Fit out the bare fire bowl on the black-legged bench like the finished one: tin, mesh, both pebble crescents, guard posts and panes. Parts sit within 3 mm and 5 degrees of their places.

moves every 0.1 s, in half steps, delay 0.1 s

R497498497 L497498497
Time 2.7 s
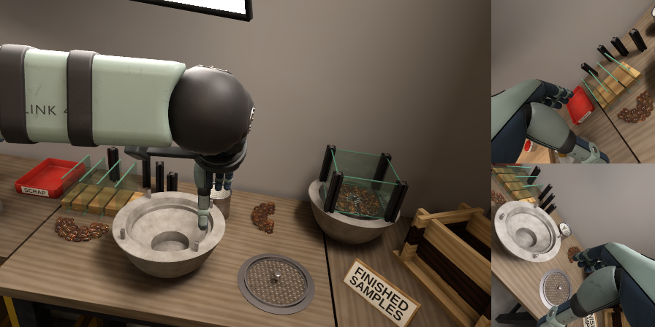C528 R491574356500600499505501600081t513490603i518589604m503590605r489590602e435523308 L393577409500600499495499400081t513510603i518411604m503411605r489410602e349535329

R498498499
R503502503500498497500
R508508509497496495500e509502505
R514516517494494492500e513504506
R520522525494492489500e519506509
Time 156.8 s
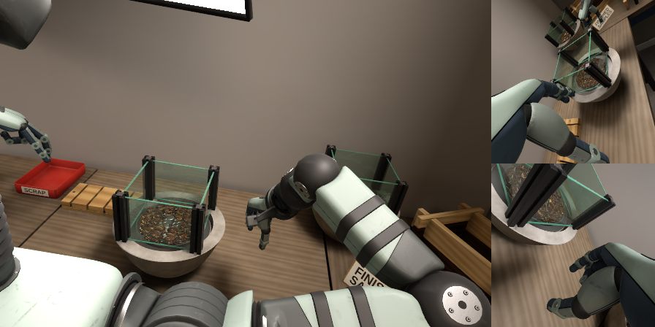C528 R516617392501600500460500592031t513510605i512569605m505536562r492534555e563577316 L400584388505600498412504453081t513511603i520411604m505410606r492466555e322560349

L483496496
L496498499500500503500
L500500500
hold
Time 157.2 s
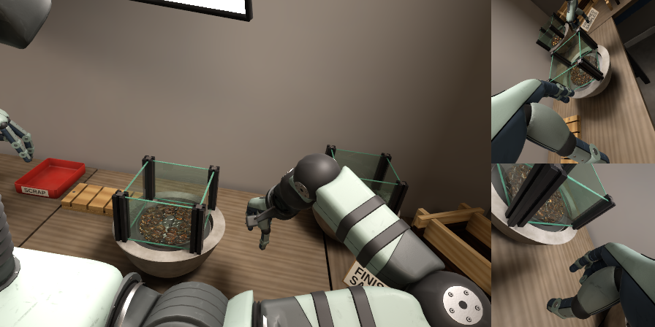C528 R516617392501600500460500592031t513510605i512569605m505536562r492534555e563577316 L395583387501600500408501460081t513511603i520411604m505410606r492466555e321561347

hold
hold
hold
hold
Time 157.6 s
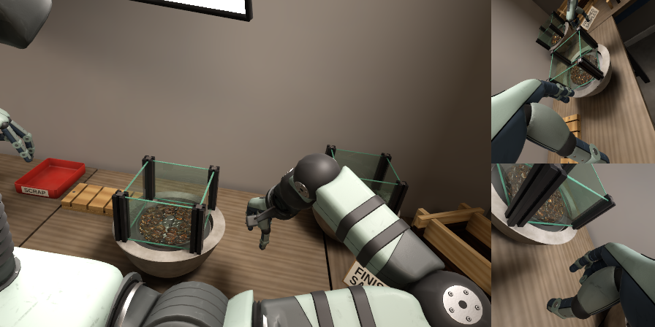C528 R516617392501600500460500592031t513510605i512569605m505536562r492534555e563577316 L395583387501600500409500459081t513511603i520411604m505410606r492466555e321560347

hold
hold
hold
hold
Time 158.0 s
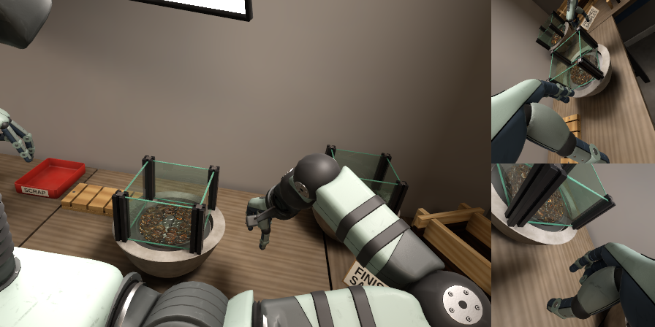C528 R516617392501600500460500592031t513510605i512569605m505536562r492534555e563577316 L395583387501600500409500459081t513511603i520411604m505410606r492466555e321560347

hold
hold
hold
hold
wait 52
done
